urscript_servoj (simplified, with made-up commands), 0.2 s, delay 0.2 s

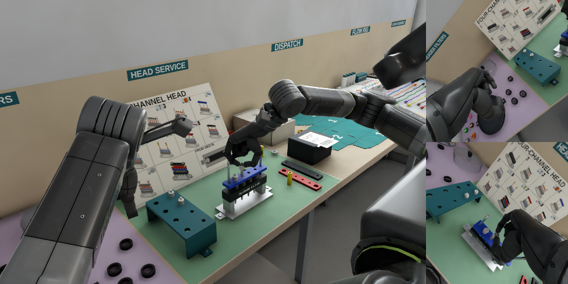R joints 101 33 -76 109 70 -80 58, 502 -33 973, -5 9 -99, 94 35 -2, 3, tips 17 34 106, 19 58 108, 7 45 63, -10 43 56, -22 42 51. L joints 136 75 -97 117 92 -81 33, 442 318 1054, 0 0 -100, -99 17 0, 12, tips 18 -28 107, 17 -66 108, 7 -43 74, -10 -40 66, -22 -39 59. Torso joints 198. Base. Camera -10 476 1390, 70 -57 -43, -64 -77 -4
right: servoj([1.7669, 0.5687, -1.3238, 1.9005, 1.2302, -1.3902, 1.0154])
right: rq_move(247)
right: set_thumb([0.017, 0.034, 0.106])
right: set_index([0.019, 0.058, 0.108])
right: set_middle([0.007, 0.045, 0.063])
right: set_ring([-0.010, 0.043, 0.056])
right: set_little([-0.022, 0.042, 0.051])
left: servoj([2.3750, 1.3163, -1.6971, 2.0453, 1.6032, -1.4088, 0.5829])
left: rq_move(223)
left: set_thumb([0.018, -0.028, 0.107])
left: set_index([0.017, -0.066, 0.108])
left: set_middle([0.007, -0.043, 0.074])
left: set_ring([-0.010, -0.040, 0.066])
left: set_little([-0.022, -0.039, 0.059])
set_torso([0.198])
set_base([0.000, 0.000, 0.0000])

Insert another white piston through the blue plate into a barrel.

right: servoj([1.7203, 0.5824, -1.3682, 1.9303, 1.1714, -1.3459, 1.0401])
right: rq_move(255)
right: set_thumb([0.019, 0.052, 0.096])
right: set_index([0.022, 0.039, 0.096])
right: set_little([-0.022, 0.041, 0.051])
left: servoj([2.3773, 1.3158, -1.6956, 2.0436, 1.6050, -1.4109, 0.5819])
left: set_thumb([0.018, -0.028, 0.106])
left: set_middle([0.007, -0.044, 0.073])
left: set_ring([-0.010, -0.040, 0.065])
set_torso([0.197])
set_base([0.000, 0.000, -0.0002])
